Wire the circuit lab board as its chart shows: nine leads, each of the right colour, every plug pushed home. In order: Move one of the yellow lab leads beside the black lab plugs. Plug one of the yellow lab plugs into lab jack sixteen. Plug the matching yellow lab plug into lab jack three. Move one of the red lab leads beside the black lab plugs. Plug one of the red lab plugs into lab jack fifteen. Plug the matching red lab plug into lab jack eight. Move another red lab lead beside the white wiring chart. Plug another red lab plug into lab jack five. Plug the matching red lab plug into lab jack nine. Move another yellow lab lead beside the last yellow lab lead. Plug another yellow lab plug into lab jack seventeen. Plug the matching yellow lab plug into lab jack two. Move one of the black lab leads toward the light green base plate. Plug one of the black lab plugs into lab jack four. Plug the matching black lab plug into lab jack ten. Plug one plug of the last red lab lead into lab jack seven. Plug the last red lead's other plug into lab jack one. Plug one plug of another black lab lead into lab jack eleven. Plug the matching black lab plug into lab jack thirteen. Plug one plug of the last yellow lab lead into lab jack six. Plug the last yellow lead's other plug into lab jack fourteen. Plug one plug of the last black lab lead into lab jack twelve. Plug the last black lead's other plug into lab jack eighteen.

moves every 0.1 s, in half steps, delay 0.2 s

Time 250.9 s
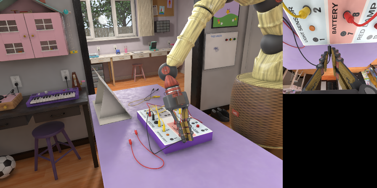C520 R535604402519586453594499535012e588466457

R496486516515500505494
R499490507508500502494
R502488499503500501494
R503468498
R503440501
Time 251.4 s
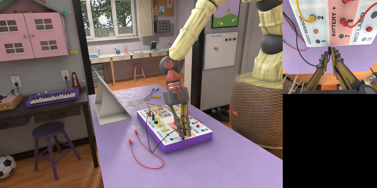C520 R534601405516592464594498535011e591461456

R503418505
R500412516
R494428547
R485450580
R479472604
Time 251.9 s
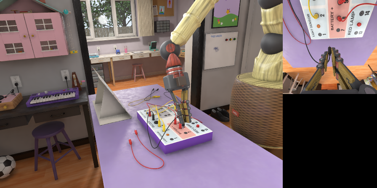C520 R534586406515592464594499535011e598452458

R478488616
R480498619
R482498618
R481496617
R480498615
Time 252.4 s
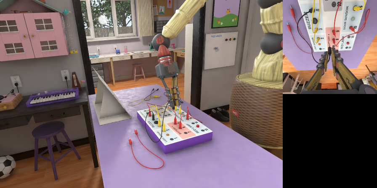C520 R528579435515592463594499535011e598448471

R482514607
R484534590
R492558555
R498572522
R504568502
